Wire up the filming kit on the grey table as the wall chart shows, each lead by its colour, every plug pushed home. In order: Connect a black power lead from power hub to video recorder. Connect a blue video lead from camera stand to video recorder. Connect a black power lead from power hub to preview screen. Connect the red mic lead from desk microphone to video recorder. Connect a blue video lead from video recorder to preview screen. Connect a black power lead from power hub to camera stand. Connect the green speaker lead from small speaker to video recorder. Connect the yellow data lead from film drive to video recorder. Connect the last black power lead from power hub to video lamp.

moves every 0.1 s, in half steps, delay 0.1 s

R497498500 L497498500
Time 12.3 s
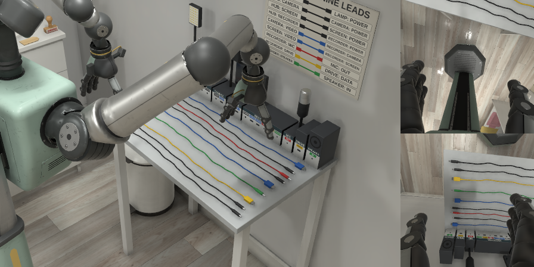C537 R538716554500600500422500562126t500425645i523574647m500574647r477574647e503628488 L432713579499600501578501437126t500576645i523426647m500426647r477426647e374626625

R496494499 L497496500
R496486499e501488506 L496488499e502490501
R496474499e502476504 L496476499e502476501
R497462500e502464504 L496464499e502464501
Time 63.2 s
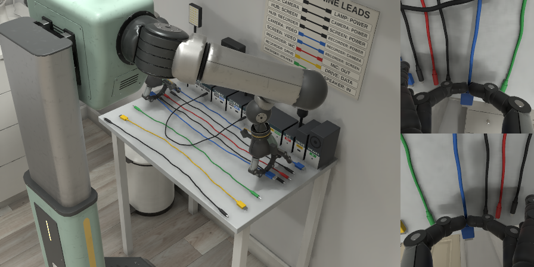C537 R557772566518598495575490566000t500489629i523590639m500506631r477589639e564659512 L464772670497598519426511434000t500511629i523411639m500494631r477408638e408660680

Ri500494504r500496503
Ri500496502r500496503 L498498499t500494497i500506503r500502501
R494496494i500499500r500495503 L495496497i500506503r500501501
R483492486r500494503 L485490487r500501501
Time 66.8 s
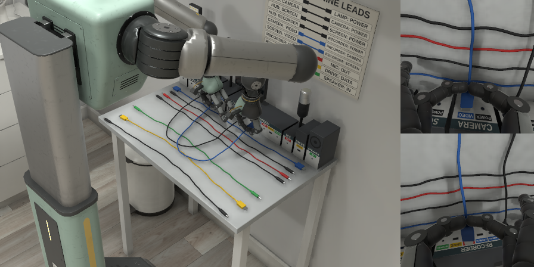C537 R544764611500599516434488574000t500489629i523585642m500506631r477586641e561656537 L516773657509600502433505574000t500510629i523414641m500494631r477408638e447660663

Rt500505497i500499500r500499500 L497500501500500504500i500507503r500504503
Rt500506497m500491494r500496502 L499502502497502512500r500506503
Ri500496502m500490494r500495503 L502504501495502518500
Rt500506496i500495503r500494503 L502502501495502518500i500501501r500501501
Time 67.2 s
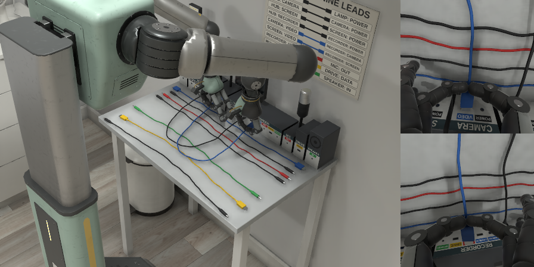C537 R544764611500599516434488574000t500490629i523585641m500506631r477585641e561656537 L516773658503600500433502574000t500510629i523422644m500494631r477415642e452661658

L500500500495502513500r500502501
Ri500495502r500496502 L498498499499500506500
Lr500499499
Lr500500499
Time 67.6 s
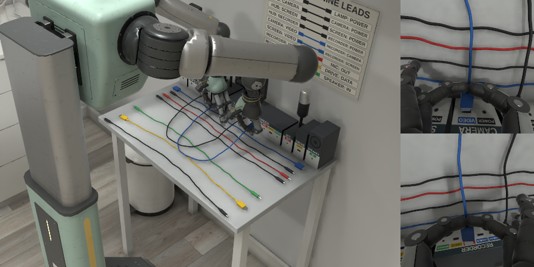C537 R545764611500599516434488574000t500490629i523580644m500506631r477580644e562656537 L517774658495600498434499575000t500510629i523422645m500494631r477419644e457662653

Lr500501500
hold
Lr500504502
L499500502499500502500
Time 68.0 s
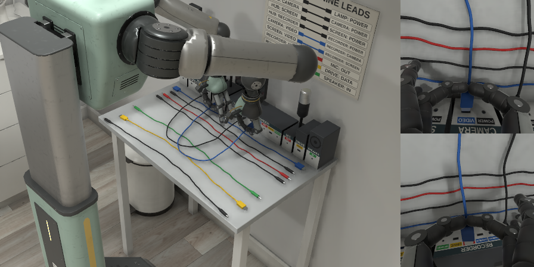C537 R545764611500599516434488574000t500490629i523578644m500506631r477579645e562656537 L517774658495600498434498575000t500510629i523422645m500494631r477419644e457662653

L501502505500500504500
L502500504
L501498503
L500498504
